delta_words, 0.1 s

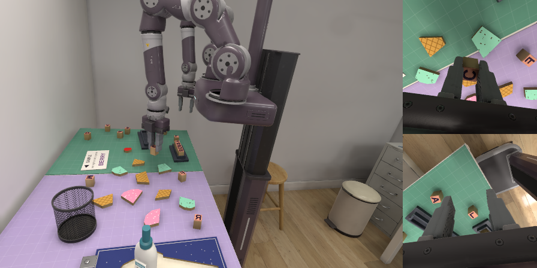R -47 347 1136, 1 100 -1, 98 -1 -18, 50. L -137 394 749, 1 100 -1, 90 -2 -44, 23. Base. Camera 1392, 4 39 92, 99 -11 0

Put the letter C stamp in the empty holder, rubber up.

R right 0 tipaway 0 L left 21 down 1 away 53 tipaway 1 cw 20 close 23 B500500500
